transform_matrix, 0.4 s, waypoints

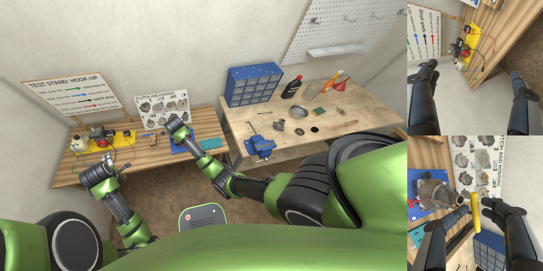R 639 56 1139, 83 7 -55, 55 4 83, 22, tips 0 -20 146, 12 19 147, -12 19 147. L 425 386 1147, 69 33 -65, -58 -28 -76, 126, tips 0 75 145, 12 -74 147, -12 -74 147. Base. Head -12 58. Camera 100 -13 1834, 52 -11 -85, -21 -98 0
right matrix: -0.083 0.550 0.831 0.639 0.997 0.045 0.070 0.056 0.002 0.834 -0.551 1.139; gripper: 0.022; thumb: 0.000 -0.020 0.146; index: 0.012 0.019 0.147; middle: -0.012 0.019 0.147
left matrix: 0.432 -0.583 0.689 0.425 -0.902 -0.280 0.329 0.386 0.001 -0.763 -0.646 1.147; gripper: 0.126; thumb: 0.000 0.075 0.145; index: 0.012 -0.074 0.147; middle: -0.012 -0.074 0.147
base: 0.000 0.000 0.000
head: -0.208 1.014

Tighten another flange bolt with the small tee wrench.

right matrix: -0.083 0.580 0.810 0.636 0.997 0.046 0.069 0.056 0.003 0.813 -0.582 1.141; gripper: 0.021; thumb: 0.000 -0.019 0.146
left matrix: 0.432 -0.582 0.689 0.426 -0.902 -0.280 0.329 0.386 0.002 -0.763 -0.646 1.147
